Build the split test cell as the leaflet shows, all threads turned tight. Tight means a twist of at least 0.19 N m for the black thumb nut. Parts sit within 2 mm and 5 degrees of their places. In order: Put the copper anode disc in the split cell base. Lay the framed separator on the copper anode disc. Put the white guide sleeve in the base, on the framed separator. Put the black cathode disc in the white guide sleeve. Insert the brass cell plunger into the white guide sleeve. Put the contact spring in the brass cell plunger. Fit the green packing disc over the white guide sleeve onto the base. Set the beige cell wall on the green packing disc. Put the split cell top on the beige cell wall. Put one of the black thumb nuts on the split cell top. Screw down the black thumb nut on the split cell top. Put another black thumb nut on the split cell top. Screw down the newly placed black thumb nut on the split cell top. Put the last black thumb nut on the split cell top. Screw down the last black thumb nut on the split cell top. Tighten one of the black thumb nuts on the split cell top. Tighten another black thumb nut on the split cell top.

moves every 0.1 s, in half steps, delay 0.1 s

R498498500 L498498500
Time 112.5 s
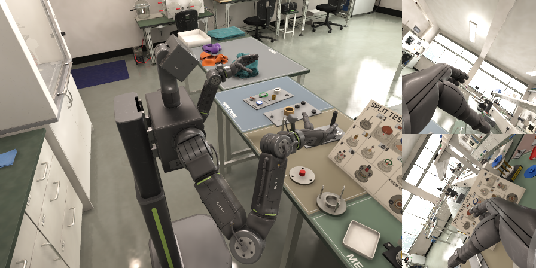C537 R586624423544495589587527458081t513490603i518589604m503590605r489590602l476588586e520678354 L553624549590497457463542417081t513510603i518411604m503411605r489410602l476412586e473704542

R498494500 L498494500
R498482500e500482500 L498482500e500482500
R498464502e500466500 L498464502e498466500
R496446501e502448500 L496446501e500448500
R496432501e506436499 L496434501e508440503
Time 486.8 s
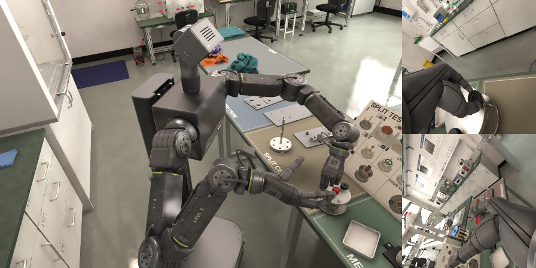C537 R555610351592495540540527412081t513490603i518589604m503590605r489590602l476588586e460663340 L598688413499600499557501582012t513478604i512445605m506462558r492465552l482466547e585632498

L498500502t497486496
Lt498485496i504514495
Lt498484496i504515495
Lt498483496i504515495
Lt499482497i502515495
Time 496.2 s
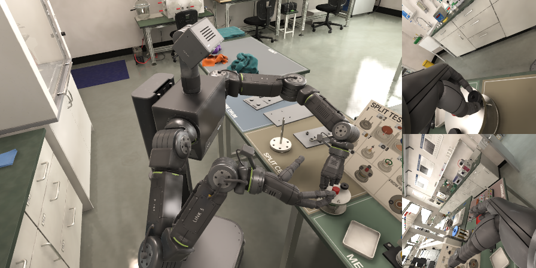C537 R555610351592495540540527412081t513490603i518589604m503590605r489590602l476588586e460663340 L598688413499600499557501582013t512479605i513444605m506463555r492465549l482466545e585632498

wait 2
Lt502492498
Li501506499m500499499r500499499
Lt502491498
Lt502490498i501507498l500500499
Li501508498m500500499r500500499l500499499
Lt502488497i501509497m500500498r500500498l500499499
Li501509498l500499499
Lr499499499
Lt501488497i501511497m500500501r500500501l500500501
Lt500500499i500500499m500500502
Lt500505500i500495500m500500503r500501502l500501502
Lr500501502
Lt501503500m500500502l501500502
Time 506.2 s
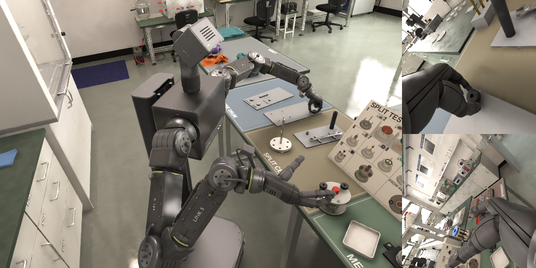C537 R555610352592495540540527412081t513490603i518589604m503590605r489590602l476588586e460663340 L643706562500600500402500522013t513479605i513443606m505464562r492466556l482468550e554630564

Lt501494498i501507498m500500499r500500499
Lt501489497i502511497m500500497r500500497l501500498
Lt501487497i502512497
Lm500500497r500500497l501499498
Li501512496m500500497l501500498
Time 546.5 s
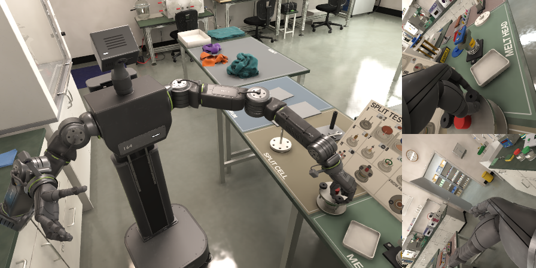C537 R423610337598495482484527405081t513490603i518589604m503590605r489590602l476588586e338663380 L606689397500600500421500562012t512478604i513445605m506462562r492465555l482467550e544630471

Lt497486497
Lt497485497i504515496
Lt498484497
Lt499483497i503515496
Lt500482497i501516495
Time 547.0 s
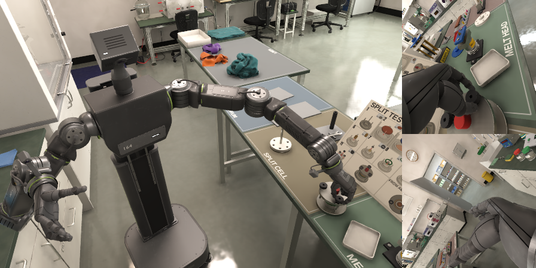C537 R423610337598495482484527405081t513490603i518589604m503590605r489590602l476588586e338663380 L606689397500600500421500561010t505476605i519447606m506462562r492465555l482467550e544630471

Li500516495
Lt496496500i504503500
Lt496499500i504500500
Lt495501500i504497500
Lt498503500i502496500
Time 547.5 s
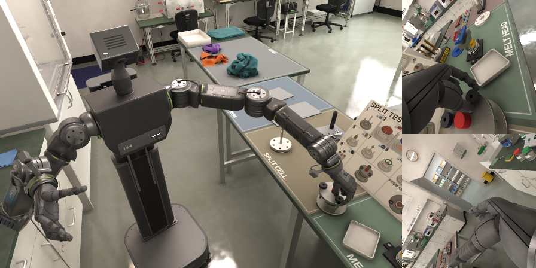C537 R423610337598495482484527405081t513490603i518589604m503590605r489590602l476588586e338663380 L606689397500600500421500561006t497474605i527449606m506462562r492465555l482467550e544630471

Lt504506500i496493500
Lt512508500i489493500
Lt515507500i485494500
Lt512503499i489499500
Lt506495499i495506499
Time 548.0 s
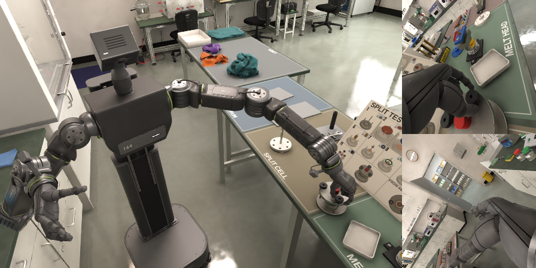C537 R423610337598495482484527405081t513490603i518589604m503590605r489590602l476588586e338663380 L606689397500600500421500562019t511482605i513440606m506462562r492465555l482467550e544630471

Lt503487497i501513497
Lt501484496i502516496
Lt497486497
L498498502i502514496
Lt497486497i504514496
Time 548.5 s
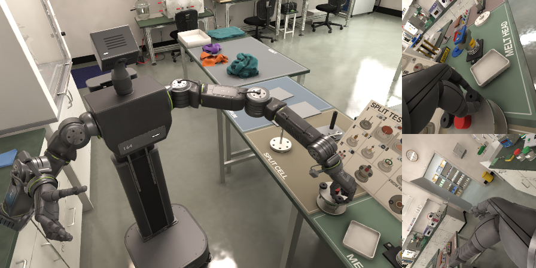C537 R423610337598495482484527405081t513490603i518589604m503590605r489590602l476588586e338663380 L606689396500600500421500562012t512478604i512445605m506462562r492465555l482467550e544630471

Lt497485497
Lt498484496i504515495
Lt499483497
Lt500483497i502516496
Lt501482498
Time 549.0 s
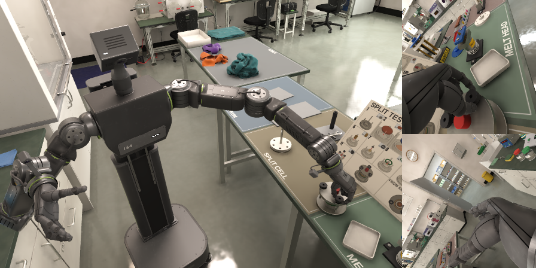C537 R423610337598495482484527405081t513490603i518589604m503590605r489590602l476588586e338663380 L606689396500600500421500561008t504476605i521448606m506462562r492465555l482467550e544630471

Li499515496
Lt496498500i503501500
Lt495501500i504498500
Lt497502500i504497500
Lt502505500i499494500
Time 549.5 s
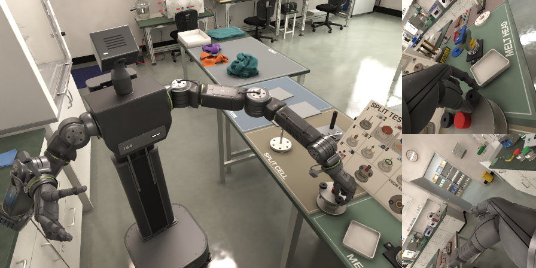C537 R423610337598495482484527405081t513490603i518589604m503590605r489590602l476588586e338663380 L606689397500600500421500561006t497474605i528449606m506462562r492465555l482467550e544630471

Lt509508500i492492500
Lt514508500i486493500
Lt514506500i487496500
Lt509498499i493503499
Lt504490498i499511498
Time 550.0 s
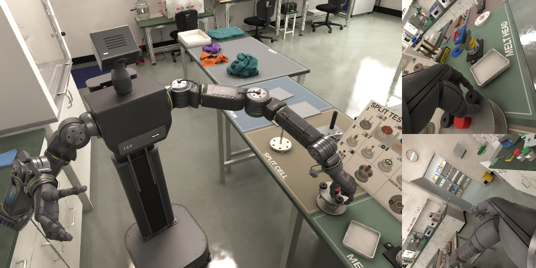C537 R423610337598495482484527405081t513490603i518589604m503590605r489590602l476588586e338663380 L606689397500600500421500562018t513482605i513441606m506462562r492465555l482467550e544630471

Lt501484497i502516497
Lt497486497i502515497
Li502514496
Lt497486496
Lt497485496i503514495
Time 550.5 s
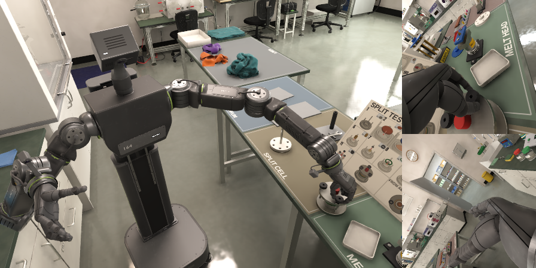C537 R423610337598495482484527405081t513490603i518589604m503590605r489590602l476588586e338663380 L606689396500600500421500562012t511478605i513445606m506462562r492465555l482467550e544630471

Lt497484496i504515495
Lt498483497i504515496
Lt499482497i503515496
Li501515495
Lt503483497i499515495
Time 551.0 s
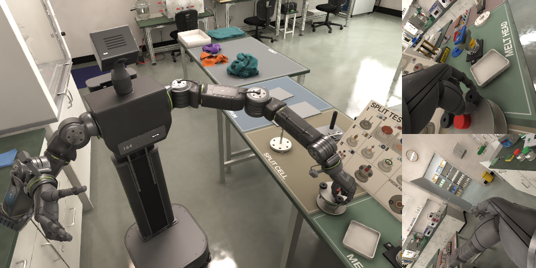C537 R423610337598495482484527405081t513490603i518589604m503590605r489590602l476588586e338663380 L606689397500600500421500561007t503475605i523449606m506462562r492465555l482467550e544630471

Lt497497500i503502500
Lt495500500i504499500
Lt495501500i504497500
Lt499503500i501496500
Lt506507500i495493500
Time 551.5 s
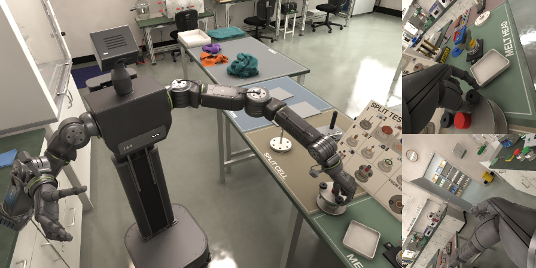C537 R423610337598495482484527405081t513490603i518589604m503590605r489590602l476588586e338663380 L606689397500600500421500561008t497475605i528447606m506462562r492465555l482467550e544630471

Lt513508500i488493500
Lt515506500i486494500
Lt511501499i490500500
Lt505493499i496507499
Lt502486497i501514497
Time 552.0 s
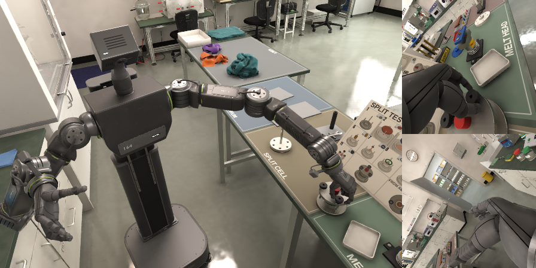C537 R423610337598495482484527405081t513490603i518589604m503590605r489590602l476588586e338663380 L606689397500600500421500562015t514480604i513443606m506462562r492465555l482467550e544630471

Lt501485497i502515497
Lt497486497
Li502514496
Lt496486496i503514495
Lt497485496i504515495
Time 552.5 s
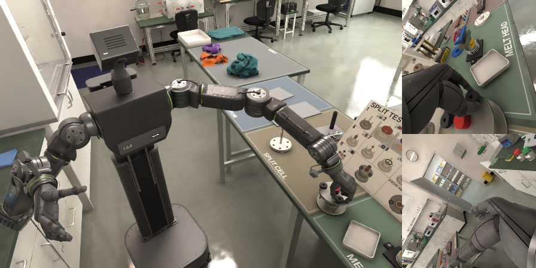C537 R423610337598495482484527405081t513490603i518589604m503590605r489590602l476588586e338663380 L606689396500600500421500562012t511478605i514445606m506462562r492465555l482467550e544630471

Lt497483496
Lt498483497i502515496
Lt499482497i501515495
Li500516495
Lt502482497
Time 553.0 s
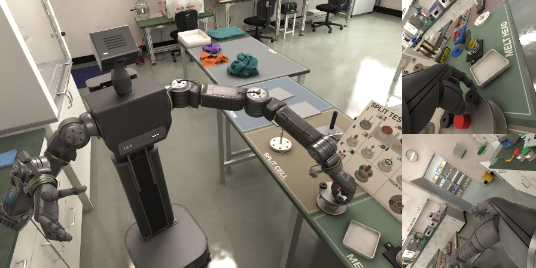C537 R423610337598495482484527405081t513490603i518589604m503590605r489590602l476588586e338663380 L605689396500600500421500561008t503475605i522448606m506462562r492465555l482467550e544630471

Lt495498500i503500500
Lt494501500i504497500
Lt496502499i503496500
Lt503505500i498494500
Lt511508500i491493500
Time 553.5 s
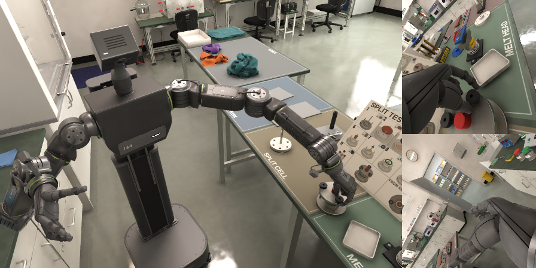C537 R423610337598495482484527405081t513490603i518589604m503590605r489590602l476588586e338663380 L606689397500600500421500561009t497475604i527446605m506462562r492465555l482467550e544630471

Lt515508500i486494500
Lt513504499i488497500
Lt507496499i494504500
Lt503488498i499512498
Lt501484497i502516497
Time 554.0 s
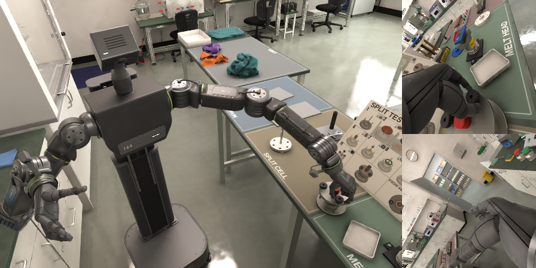C537 R423610337598495482484527405081t513490603i518589604m503590605r489590602l476588586e338663380 L606689397500600500421500562013t513479604i512444605m506462562r492465555l482467550e544630471

Lt497486497i502514496
hold
Lt497486497i503514496
Lt497485497i504514496
Lt498484497i505515496
Lt498483496
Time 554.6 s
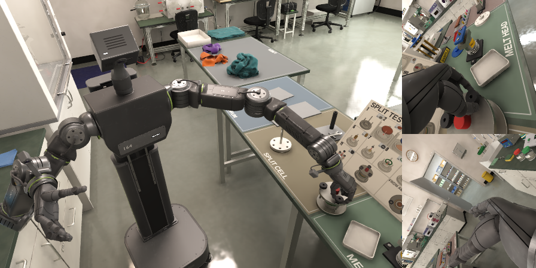C537 R423610337598495482484527405081t513490603i518589604m503590605r489590602l476588586e338663380 L606689397500600500421500561011t508477605i517446606m506462562r492465555l482467550e544630471

Lt500483497i502516495
Lt501482497i500516495
hold
Lt496497500i502501500
Lt495501500i504498500
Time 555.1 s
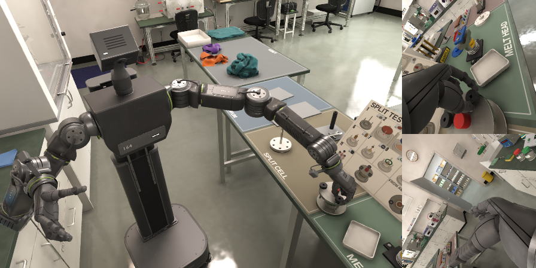C537 R423610337598495482484527405081t513490603i518589604m503590605r489590602l476588586e338663380 L605689397500600500421500561005t500473605i525450606m506462562r492465555l482467550e544630471

Lt496502500i504497500
Lt500504500i500495500
Lt507507500i493493500
Lt514507500i487493500
Lt515506499i487495500
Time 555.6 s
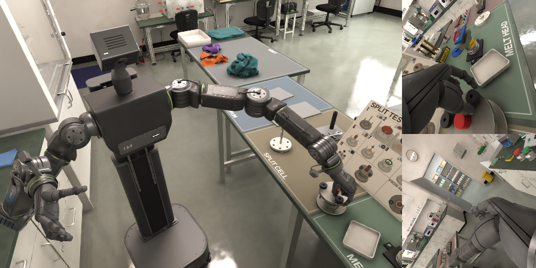C537 R423610337598495482484527405081t513490603i518589604m503590605r489590602l476588586e338663380 L606689397500600500421500562015t504480605i521442606m506462562r492465555l482467550e544630471

Lt510500499i492501500
Lt504492499i497509499
Lt501485497i501515497
Lt498485497i502515496
hold
Lt498486497i503514496
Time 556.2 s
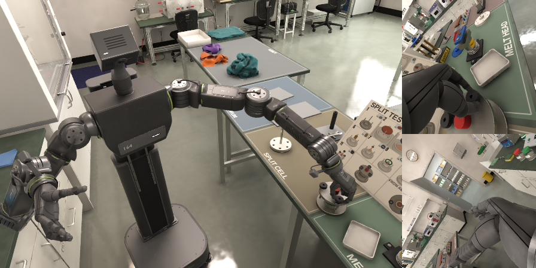C537 R423610337598495482484527405081t513490603i518589604m503590605r489590602l476588586e338663380 L606689397500600500421500562012t512478604i513445606m506462562r492465555l482467550e544630471

Lt497486497
Lt497485496i504515495
Lt498484496i504515495
Lt498483497
Lt500482498i501515496
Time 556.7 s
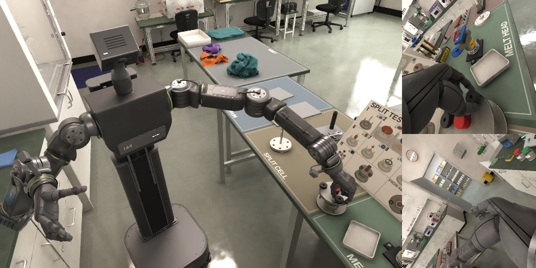C537 R423610337598495482484527405081t513490603i518589604m503590605r489590602l476588586e338663380 L606689397500600500421500561010t506477604i519447605m506462562r492465555l482467550e544630471

Li499515496
Lt496497500i504503500
L500500502t496499500i504500500
Lt495501500i504498500
Lt498502500i502496500
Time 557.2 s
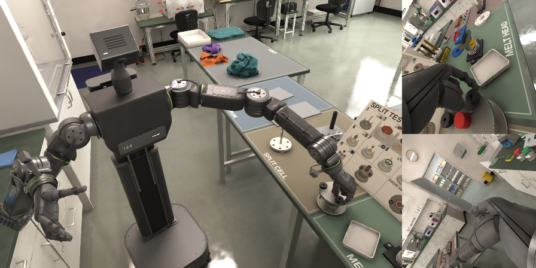C537 R423610337598495482484527405081t513490603i518589604m503590605r489590602l476588586e338663380 L606689397500600500421500561006t498474605i526449606m506462562r492465555l482467550e544630471

Lt504506500i496493500
Lt511508500i489492500
Lt515507500i485494500
Lt512503499i489499500
Lt507495499i496506499
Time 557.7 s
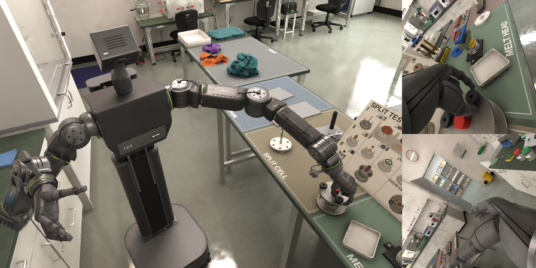C537 R423610337598495482484527405081t513490603i518589604m503590605r489590602l476588586e338663380 L606689397500600500421500562018t509482605i515440606m506462562r492465555l482467550e544630471

Lt503487497i501514497
Lt501484496i502516496
Lt498486497
Lt497486497
Li503514496
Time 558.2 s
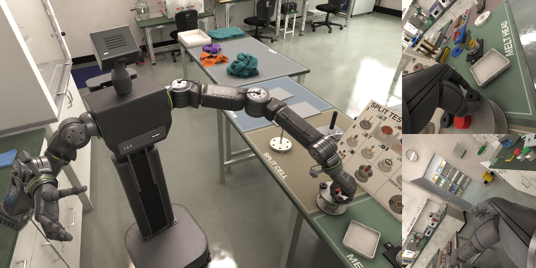C537 R423610337598495482484527405081t513490603i518589604m503590605r489590602l476588586e338663380 L606689397500600500421500561012t513478604i513445605m506462562r492465555l482467550e544630471

Lt497485496i504514496
Lt497484497i505515496
Lt498483497
Lt499482497i502515496
Lt501482497i500515495
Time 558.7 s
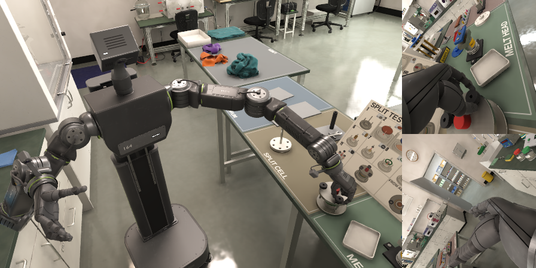C537 R423610337598495482484527405081t513490603i518589604m503590605r489590602l476588586e338663380 L606689397500600500421500561009t505476605i520447606m506462562r492465555l482467550e544630471

Li499515495
Lt496498500i503501500
Lt495502500i504498500
Lt496503500i503496500
Lt502505500i499494500
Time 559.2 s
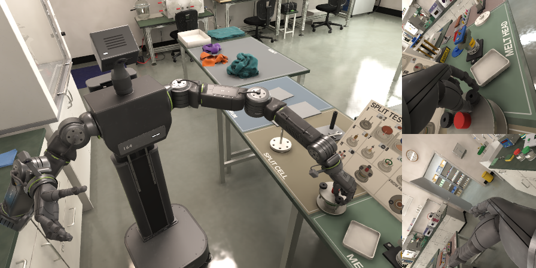C537 R423610337598495482484527405081t513490603i518589604m503590605r489590602l476588586e338663380 L606689397500600500421500561005t498474605i526450606m506462562r492465555l482467550e544630471

Lt509507500i492492500
Lt515507500i486493500
Lt514505499i487496500
Lt509498499i493503500
Lt504490498i499511499
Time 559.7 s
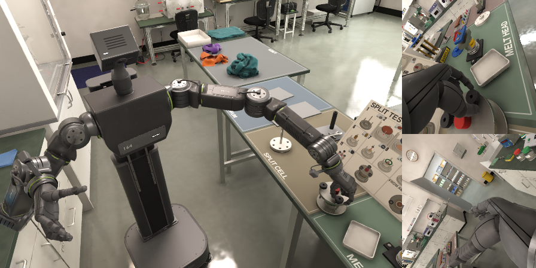C537 R423610337598495482484527405081t513490603i518589604m503590605r489590602l476588586e338663380 L606689397500600500421500562018t512482605i513440606m506462562r492465555l482467550e544630471

Lt501485497i501516497
Lt497486497i502515496
hold
Lt497486497i503514496
Lt497485496i503514495
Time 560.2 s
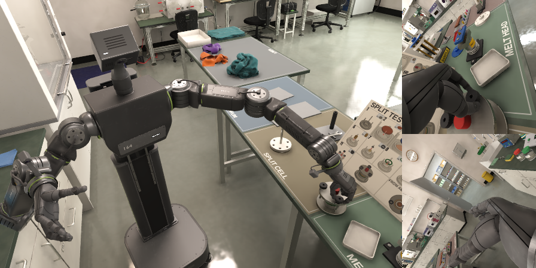C537 R423610337598495482484527405081t513490603i518589604m503590605r489590602l476588586e338663380 L606689396500600500421500561012t511478604i513445606m506462562r492465555l482467550e544630471

Lt497484496i504515495
Lt498483497
Lt499482497i503515496
Li501515496
Lt502482498i500515496
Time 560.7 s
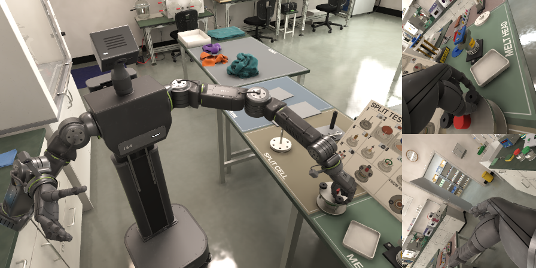C537 R423610337598495482484527405081t513490603i518589604m503590605r489590602l476588586e338663380 L606689397500600500421500561008t504475605i521448606m506462562r492465555l482467550e544630471

Lt496497500i503502500
Lt495500500i504499500
Lt495502500i504497500
Lt499503500i501496500
Lt506507500i495493500
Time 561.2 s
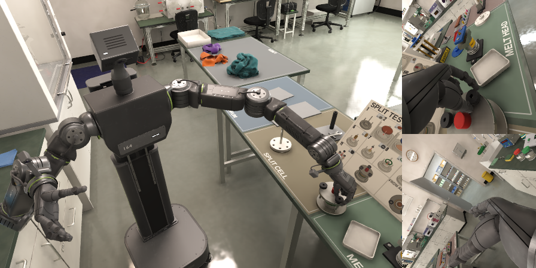C537 R423610337598495482484527405081t513490603i518589604m503590605r489590602l476588586e338663380 L606689397500600500421500561007t496474604i528448606m506462562r492465555l482467550e544630471

Lt513508500i488493500
Lt515506500i486495500
Lt511501499i491500499
Lt506493499i497507499
Lt502486497i501514497
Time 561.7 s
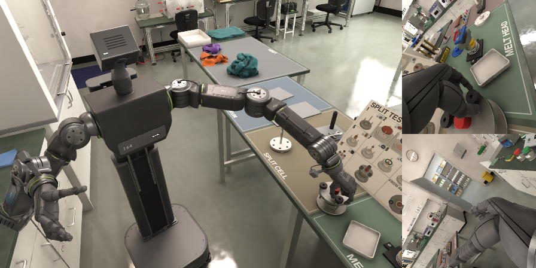C537 R423610337598495482484527405081t513490603i518589604m503590605r489590602l476588586e338663380 L606689397500600500421500562017t513481605i513441605m506462562r492465555l482467550e544630471

Lt501484497i502515497
Lt497486497
Li502514496
Lt497485496i503514495
Lt497484496i503515495
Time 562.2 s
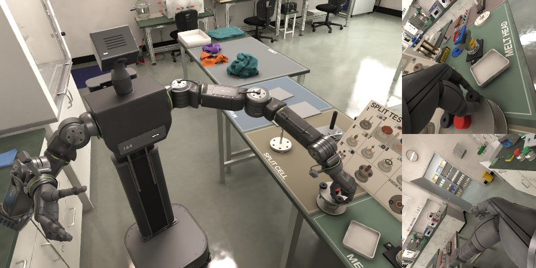C537 R423610337598495482484527405081t513490603i518589604m503590605r489590602l476588586e338663380 L606689397500600500421500561012t511478605i514445606m506462562r492465555l482467550e544630471

Lt497483496i503515495
Lt498482497i503515496
Lt499482497i502515496
Lt501482498i499515496
Lt503483497i497515495
